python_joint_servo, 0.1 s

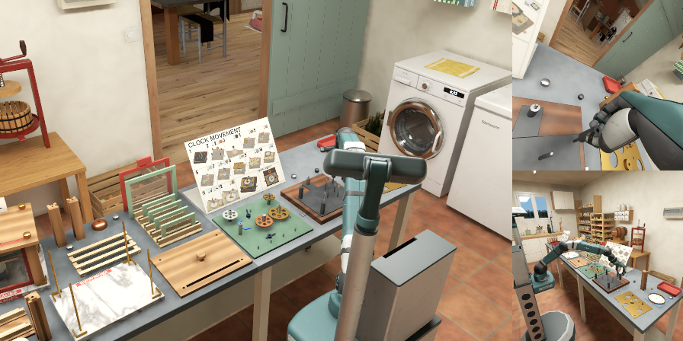R joints 42 44 60 39 -3, 613 -473 113, -3 -2 -100, 78 -63 -1, 9, tips 15 35 124, 21 58 125, 4 59 126. Torso joints 471. Base. Camera -564 890 1186, 66 -53 -53, -61 -79 3
arm.servo_j([0.725, 0.768, 1.050, 0.684, -0.055])
arm.gripper.move(0.009)
arm.move_thumb(0.015, 0.035, 0.124)
arm.move_index(0.021, 0.058, 0.125)
arm.move_middle(0.004, 0.059, 0.126)
torso.move(0.471)
base.move(0.000, 0.000, 0.000)

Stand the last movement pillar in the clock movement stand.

arm.servo_j([0.725, 0.786, 1.090, 0.626, -0.055])
arm.gripper.move(0.000)
arm.move_thumb(0.016, 0.045, 0.121)
arm.move_index(0.020, 0.052, 0.123)
arm.move_middle(0.005, 0.054, 0.123)
